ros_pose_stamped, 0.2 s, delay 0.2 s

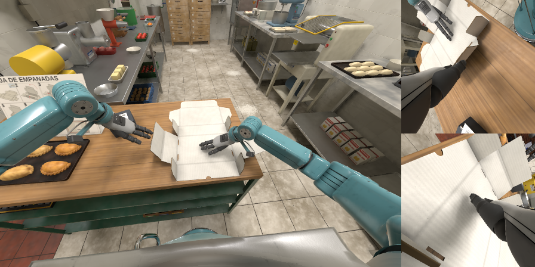R 490 -147 7, 31 -21 -93, 17 97 -17, 29, tips 55 104 74, 27 143 97, 5 153 102. L 477 271 157, 26 50 -82, -24 86 45, 31, tips 55 -104 74, 26 -144 97, 5 -156 99. Base. Camera 120 -7 559, 65 -6 -76, -9 -100 0
right_pose: {position: {x: 0.4899, y: -0.1473, z: 0.0074}, orientation: {x: 0.068, y: 0.979, z: -0.098, w: 0.166}}
right_gripper: {position: 0.0293}
right_thumb: {thumb_x: 0.0552, thumb_y: 0.1039, thumb_z: 0.0743}
right_index: {index_x: 0.0267, index_y: 0.1433, index_z: 0.0969}
right_middle: {middle_x: 0.0048, middle_y: 0.1530, middle_z: 0.1025}
left_pose: {position: {x: 0.4771, y: 0.2715, z: 0.1566}, orientation: {x: -0.086, y: 0.951, z: 0.249, w: 0.162}}
left_gripper: {position: 0.0310}
left_thumb: {thumb_x: 0.0553, thumb_y: -0.1036, thumb_z: 0.0742}
left_index: {index_x: 0.0263, index_y: -0.1437, index_z: 0.0967}
left_middle: {middle_x: 0.0053, middle_y: -0.1556, middle_z: 0.0992}
base: {forward: 0.0000, left: 0.0000, turn_left: 0.000}

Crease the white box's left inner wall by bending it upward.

right_pose: {position: {x: 0.4875, y: -0.1593, z: 0.0395}, orientation: {x: 0.063, y: 0.978, z: -0.119, w: 0.162}}
right_gripper: {position: 0.0269}
right_thumb: {thumb_x: 0.0553, thumb_y: 0.1038, thumb_z: 0.0743}
right_index: {index_x: 0.0304, index_y: 0.1397, index_z: 0.1011}
right_middle: {middle_x: 0.0063, middle_y: 0.1508, middle_z: 0.1050}
left_pose: {position: {x: 0.4921, y: 0.2585, z: 0.1683}, orientation: {x: -0.077, y: 0.956, z: 0.233, w: 0.163}}
left_gripper: {position: 0.0304}
left_index: {index_x: 0.0264, index_y: -0.1436, index_z: 0.0968}
left_middle: {middle_x: 0.0043, middle_y: -0.1536, middle_z: 0.1012}
base: {forward: 0.0000, left: -0.0001, turn_left: 0.000}
